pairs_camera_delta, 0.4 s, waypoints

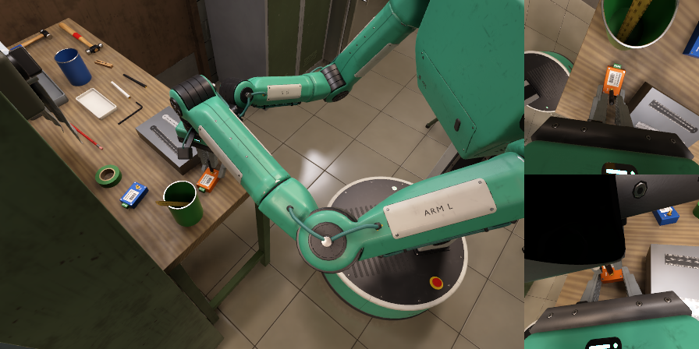R -127 -11 854, -31 94 15, -90 -34 27, 39. L -131 -34 812, 2 56 83, -92 -31 23, 16. Base. Camera 722, -2 -55 -83

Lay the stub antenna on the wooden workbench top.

R: position x=+0 y=+0 z=+0 rotation rx=+0.0 ry=-0.1 rz=+0.1 grip=-9 | L: position x=-1 y=+0 z=+0 rotation rx=+0.7 ry=+30.2 rz=+44.8 | base forward=+0 left=+0 turn_left=+0.0
